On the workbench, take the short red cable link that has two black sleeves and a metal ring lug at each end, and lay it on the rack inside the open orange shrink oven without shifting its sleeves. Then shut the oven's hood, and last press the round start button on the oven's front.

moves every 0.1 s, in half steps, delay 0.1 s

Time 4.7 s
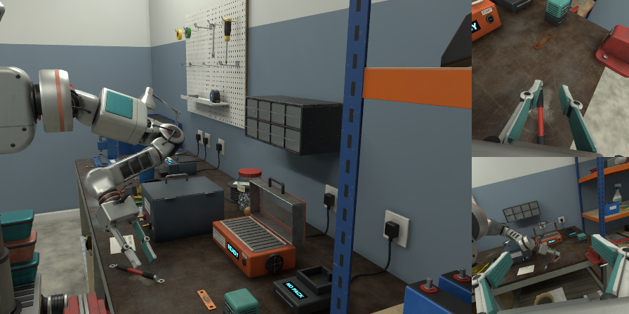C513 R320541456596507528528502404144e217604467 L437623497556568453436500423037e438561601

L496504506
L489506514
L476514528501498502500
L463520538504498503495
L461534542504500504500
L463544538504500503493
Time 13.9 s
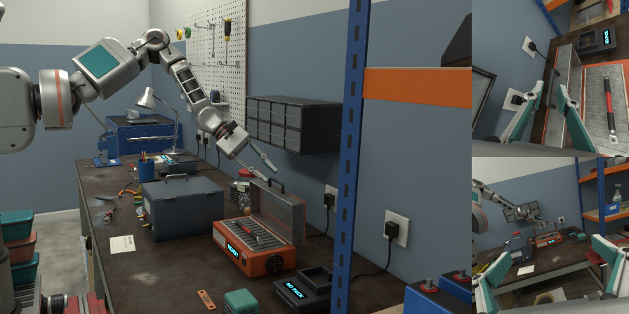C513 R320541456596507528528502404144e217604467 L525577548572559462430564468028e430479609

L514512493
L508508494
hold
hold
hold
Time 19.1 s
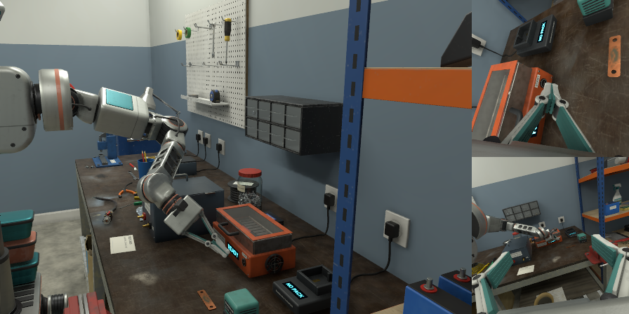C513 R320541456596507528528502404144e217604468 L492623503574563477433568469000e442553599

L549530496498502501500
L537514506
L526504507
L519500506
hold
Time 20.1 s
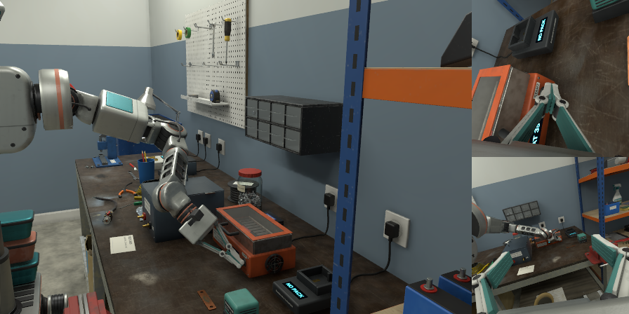C513 R320541456596507528528502404144e217604468 L501628502574563475432567469000e442557596

L443476475500500500537
L439442472
L443412475500500500540
L454392478500500500540
L462386483500500500540
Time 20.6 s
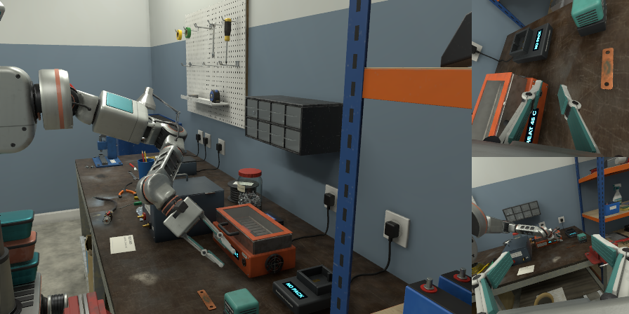C513 R320541456596507528528502404144e217604468 L491618497574563475432567469047e442558595

L469390487500500500540
L477396489500500500540
L480410492500500500540e508480494
L485422492500500500538
L488442495
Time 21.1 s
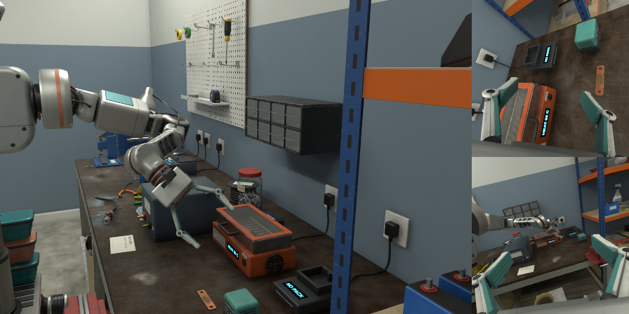C513 R320541456596507528528502404144e217604468 L485597495574563475432567469130e445550595

L492460497
L495476498
hold
hold
hold
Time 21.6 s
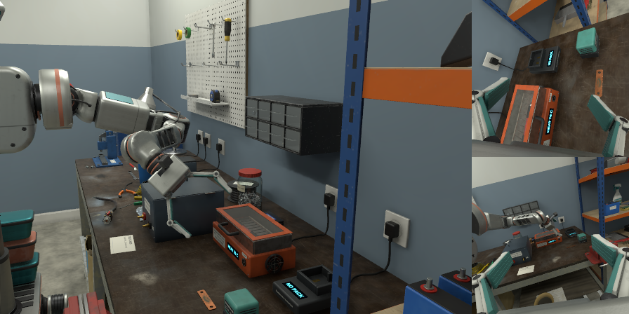C513 R320541456596507528528502404144e217604468 L483590494574563475432567469143e445549594

hold
hold
hold
hold
hold
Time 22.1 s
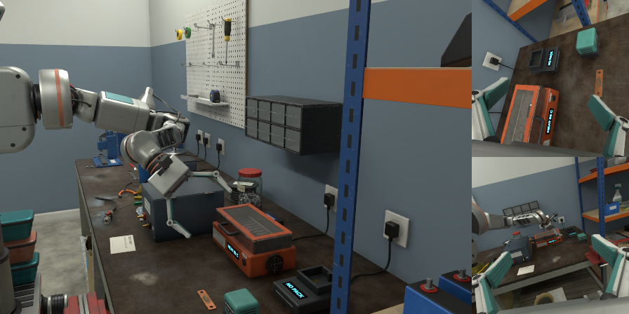C513 R320541456596507528528502404144e217604468 L483590494574563475432567469143e445549594

hold
hold
hold
hold
hold
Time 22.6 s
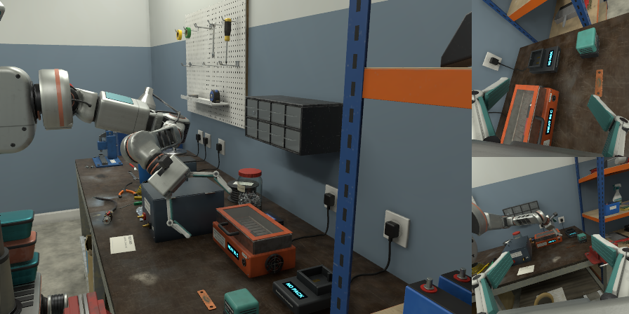C513 R320541456596507528528502404144e217604468 L483590494574563475432567469143e445549594

hold
hold
hold
hold
hold
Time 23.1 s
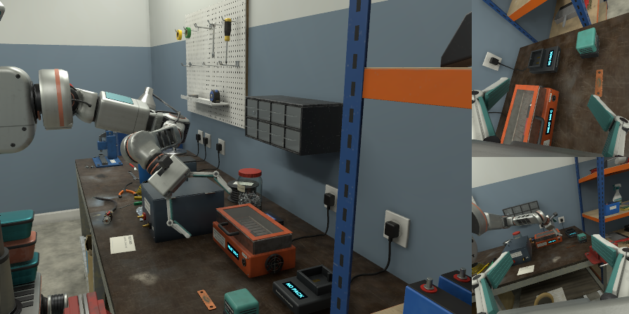C513 R320541456596507528528502404144e217604468 L483590494574563475432567469143e445549594

done
